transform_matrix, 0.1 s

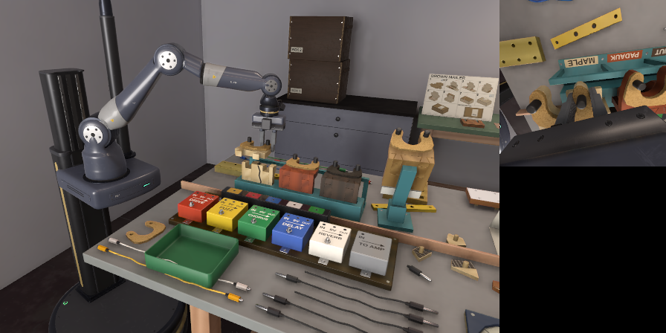R 529 370 167, 0 -3 -100, 92 39 -1, 28. Base. Camera 1209 -583 578, -58 72 -38, 78 63 1
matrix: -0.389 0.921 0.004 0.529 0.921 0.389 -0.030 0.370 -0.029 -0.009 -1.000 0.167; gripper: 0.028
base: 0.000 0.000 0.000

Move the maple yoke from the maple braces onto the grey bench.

matrix: -0.388 0.922 -0.007 0.479 0.921 0.388 -0.024 0.357 -0.020 -0.016 -1.000 0.172; gripper: 0.017
